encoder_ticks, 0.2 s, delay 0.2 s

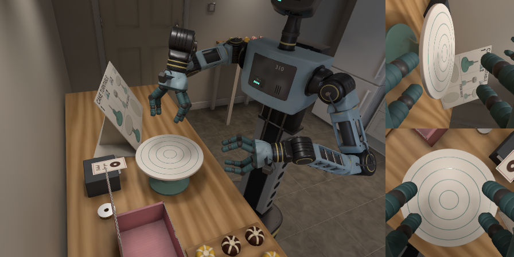R joints 82 7 -47 69 -125 105 -70, 603 -30 305, 32 16 -93, 45 -89 0, 61, tips 19 -39 131, 19 39 131, -19 39 131, -19 -39 131. L joints -5 38 -1 129 -108 45 -31, 491 141 202, 66 -71 -27, 13 -24 96, 58, tips 19 37 131, 19 -37 131, -19 -37 131, -19 37 131. Torso joints 743. Base. Camera 980 488 696, -57 -60 -56, -76 64 8
2977,2127,1514,2832,621,3240,1247,61,19,-39,131,19,39,131,-19,39,131,-19,-39,131,1991,2482,2035,3518,814,2559,1693,58,19,37,131,19,-37,131,-19,-37,131,-19,37,131,743,0,0,2048

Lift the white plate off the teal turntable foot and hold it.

2977,2128,1514,2832,621,3240,1246,62,19,-39,131,19,39,131,-19,39,131,-19,-39,131,1996,2460,2018,3514,784,2554,1741,59,19,37,131,19,-38,131,-19,-38,131,-19,38,131,743,0,0,2048
